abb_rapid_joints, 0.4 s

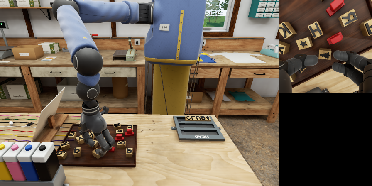R joints 94 27 -114 77 -70 9 70, 898 -209 46, -1 -1 -100, 34 94 -1, 32, tips 0 -28 159, 15 27 160, -15 27 160. Torso joints 720. Base. Camera 1360 93 554, -87 -23 -44, -25 97 0
MoveAbsJ [94.5,27.4,-114.0,77.0,-70.0,8.6,70.2], vmax, fine, tool0;
g_MoveTo 32.4;
Set_thumb [0.0,-28.3,158.9];
Set_index [15.2,26.6,159.9];
Set_middle [-15.2,26.7,160.3];
Set_torso [720.3];
Set_base [0.0,0.0,0.0];

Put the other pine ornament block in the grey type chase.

MoveAbsJ [93.1,27.1,-114.1,76.3,-69.1,7.4,70.6], vmax, fine, tool0;
g_MoveTo 32.6;
Set_thumb [0.0,-28.4,158.9];
Set_index [15.2,26.7,159.8];
Set_middle [-15.2,26.8,160.2];
Set_base [0.0,0.1,0.0];
